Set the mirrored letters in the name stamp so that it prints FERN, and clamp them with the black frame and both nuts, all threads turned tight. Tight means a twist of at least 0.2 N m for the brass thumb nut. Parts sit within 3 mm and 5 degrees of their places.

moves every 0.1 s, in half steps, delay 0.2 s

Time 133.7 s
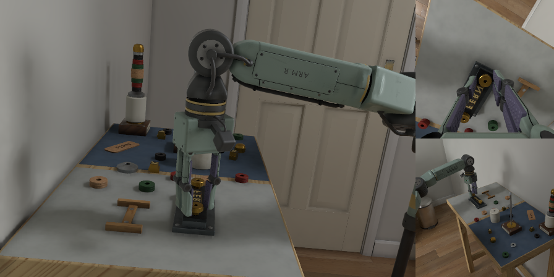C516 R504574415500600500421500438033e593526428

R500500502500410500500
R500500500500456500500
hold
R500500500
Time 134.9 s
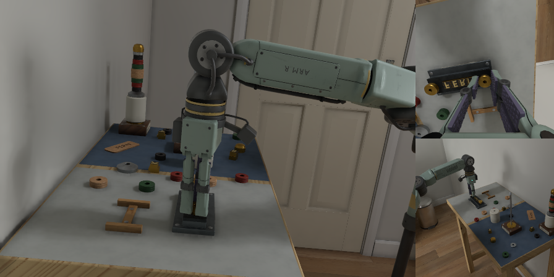C516 R504574415500600500482500402024e593525428

R500500502500524500500
R501500502500568500500
R501500502500602500500
R501500502500614500504
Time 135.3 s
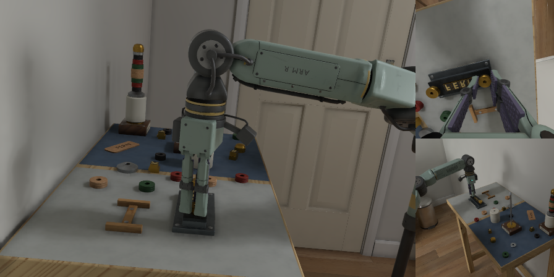C516 R504574415500600500461500408023e593525428

R501500502500616500500
R501500502500616498500
R501500502500616498500
R501500502502614499500
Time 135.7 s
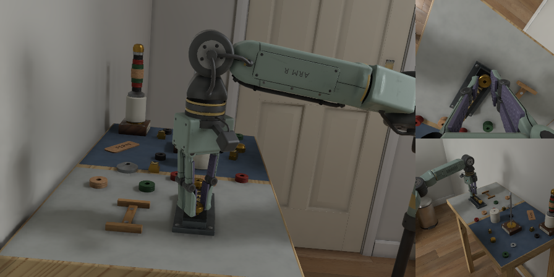C516 R504574415500600499405500468023e593527427

R502500500502614499500
R502500500500614498500
R502500500500616500500
R502500500500614500500
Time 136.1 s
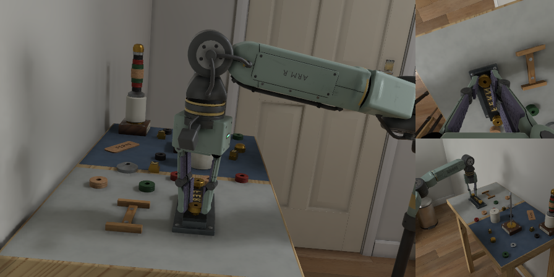C516 R504574415500600500412500548023e592529427

R502500500500614498500
R502500500500614498500
R502500500500616498500
R502500500500612500500
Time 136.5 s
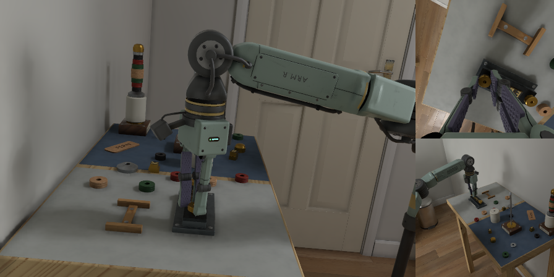C516 R504574415500600500488500599023e592530427

R502500500500616500500
R502500500500614498500
R502500500500612498500
R502500500500610500500
